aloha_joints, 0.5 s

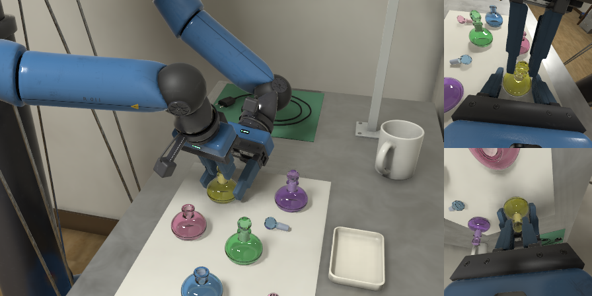R joints -18 -11 96 26 -69 -62, 373 -23 868, 13 48 -87, -96 27 0, 21. L joints -8 11 45 61 -80 57, 374 -19 826, -24 -83 -50, -96 28 0, 60. Torso joints 830. Base. Camera 576 -736 1344, -23 83 -51, 96 27 0
[-0.141, 0.199, 0.782, 1.057, -1.392, 0.989, 0.64, -0.317, -0.198, 1.667, 0.456, -1.199, -1.090, 0.22, 0.830, 0.000, 0.000, 0.000]

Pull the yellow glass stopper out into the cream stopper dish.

[-0.141, 0.200, 0.781, 1.057, -1.391, 0.987, 0.53, -0.316, -0.203, 1.700, 0.451, -1.223, -1.077, 0.00, 0.830, 0.000, 0.000, 0.000]
